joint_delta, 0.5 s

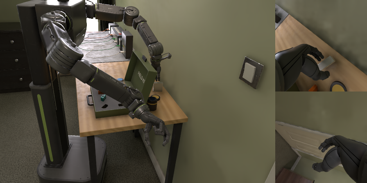R joints 84 67 -123 89 6 -56 54, 541 -551 922, 8 -82 -57, 100 8 1, 44, tips 12 11 105, 20 68 105, 6 67 106, -9 34 55, -18 32 49. L joints 87 13 -118 72 85 -71 161, 570 66 884, 16 -41 -90, 8 -90 42, 39, tips 13 -13 104, 20 -65 105, 5 -66 106, -8 -34 55, -18 -33 50. Torso joints 787. Base. Camera 477 -1175 1485, -2 87 -49, 100 5 4

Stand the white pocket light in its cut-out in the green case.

R500500500499500500501500t500500500i500501500m500501500r500500499l501500500 L466497489491473526499488t500491499i500504500m500506499r500500500l500500498 B500500500
